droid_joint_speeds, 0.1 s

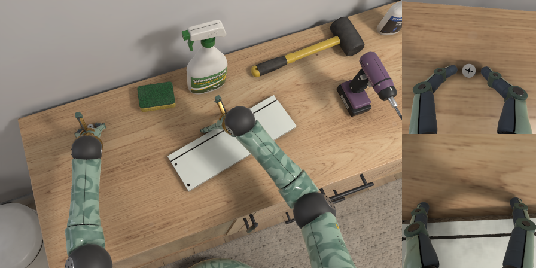R joints 46 21 -31 74 31 -78 101, 540 -155 11, 41 9 -91, 20 -98 0, 83, tips 0 -50 96, 0 49 97. L joints 62 14 -43 41 29 -47 110, 635 169 14, 64 0 -76, 0 -100 0, 25, tips 0 18 97, 0 -18 97. Torso joints 344. Camera 201 19 970, 32 -11 -94, -33 -94 0

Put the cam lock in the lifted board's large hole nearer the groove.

[0.00, 0.00, 0.00, 0.00, 0.00, 0.00, 0.00, 0.00, 0.000, 0.000, 0.000, 0.000, 0.000, 0.000, 0.00, 0.00, 0.00, 0.00, 0.00, 0.00, 0.00, 0.77, 0.000, -0.051, 0.000, 0.000, 0.060, 0.001, 0.000]
